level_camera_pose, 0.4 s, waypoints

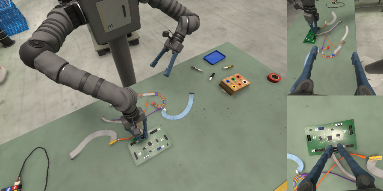R -65 658 204, 18 94 -28, -88 3 -47, 16. L 39 538 530, -55 63 -55, -48 29 82, 124. Camera 692, -7 83 56, 100 9 0
R484664301518594472412503453016 L510635382445563445452529582124

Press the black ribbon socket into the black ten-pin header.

R484666300513597480412502452010
